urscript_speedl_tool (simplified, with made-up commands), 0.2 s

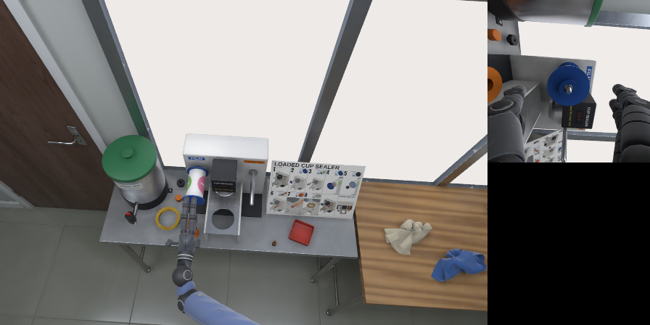R -179 1312 529, 7 0 100, 0 -100 0, 152, tips 0 -90 177, 15 90 178, -15 90 178. Base. Camera 1550, 2 86 50, 100 -3 0

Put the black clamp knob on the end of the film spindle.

speedl(in_tool([0.023, 0.003, -0.003, 0.07, 0.02, -0.01]), a=5)
rq_move(5)
set_thumb([0.000, 0.041, 0.001])
set_index([0.000, -0.038, -0.001])
set_middle([0.000, -0.038, -0.001])
set_base([0.000, 0.000, 0.00])
